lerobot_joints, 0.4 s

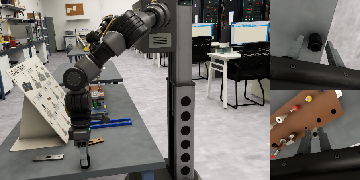R joints 91 64 -118 120 -66 -14 -20, 382 -416 882, 1 0 -100, -29 -96 0, 19. L joints 79 65 -121 71 -49 8 98, 433 622 795, 0 1 -100, 4 100 1, 54. Torso joints 793. Base. Camera 351 1436 1242, -13 -96 -25, -99 14 -5
{"right_j1.pos": 90.5, "right_j2.pos": 64.4, "right_j3.pos": -117.8, "right_j4.pos": 120.1, "right_j5.pos": -65.5, "right_j6.pos": -13.7, "right_j7.pos": -20.1, "right_grip.pos": 17, "left_j1.pos": 78.6, "left_j2.pos": 64.6, "left_j3.pos": -121.0, "left_j4.pos": 70.5, "left_j5.pos": -49.3, "left_j6.pos": 7.6, "left_j7.pos": 97.9, "left_grip.pos": 49, "t1.pos": 793.2, "forward.pos": 0.0, "left.pos": 0.0, "turn_left.pos": 0.0}

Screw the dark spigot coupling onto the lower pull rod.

{"right_j1.pos": 93.3, "right_j2.pos": 48.8, "right_j3.pos": -114.8, "right_j4.pos": 129.2, "right_j5.pos": -71.1, "right_j6.pos": -12.9, "right_j7.pos": -12.6, "right_grip.pos": 0, "left_j1.pos": 78.0, "left_j2.pos": 64.1, "left_j3.pos": -121.0, "left_j4.pos": 69.8, "left_j5.pos": -48.7, "left_j6.pos": 8.0, "left_j7.pos": 97.5, "left_grip.pos": 12, "t1.pos": 792.1, "forward.pos": 0.0, "left.pos": 0.0, "turn_left.pos": 0.0}
